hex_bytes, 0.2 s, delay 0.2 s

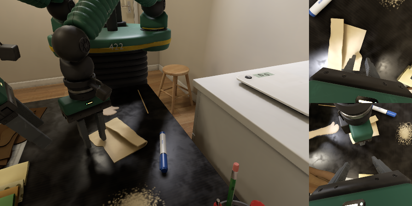R -274 266 325, 29 93 24, 63 0 -77, 80. L -173 341 380, 0 100 1, -75 1 -66, 34. Base. Camera 362, -1 51 86, 100 1 0

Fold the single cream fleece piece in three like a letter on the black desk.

8008008008008008004618067F6808800800800B08800800800
